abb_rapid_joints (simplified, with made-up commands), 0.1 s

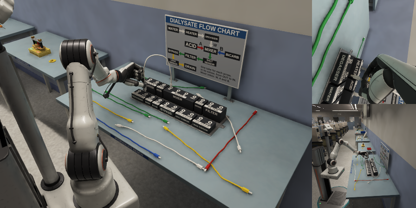R joints -59 26 108 -118 54 44, 583 445 107, 77 -45 -45, 50 86 0, 0, tips 25 57 154, 27 73 156, 9 64 89, -14 61 80, -31 59 73. Torso joints 455. Base. Camera -53 -631 836, 44 69 -57, 82 -57 -5
MoveAbsJ [-58.7,26.2,107.9,-117.6,53.7,44.3], v10, fine, tool0;
g_MoveTo 0.0;
Set_thumb [24.8,56.9,153.9];
Set_index [26.8,72.9,156.1];
Set_middle [9.3,64.1,89.0];
Set_ring [-14.1,60.8,79.6];
Set_little [-31.0,59.2,72.5];
Set_torso [455.0];
Set_base [0.0,0.0,0.0];

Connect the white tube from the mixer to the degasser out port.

MoveAbsJ [-58.2,27.1,107.1,-115.4,52.4,42.3], v100, fine, tool0;
Set_thumb [27.0,73.5,144.6];
Set_index [30.2,56.5,145.5];
Set_middle [9.2,63.5,89.7];
Set_ring [-14.5,60.8,79.4];
Set_little [-30.2,58.9,73.2];
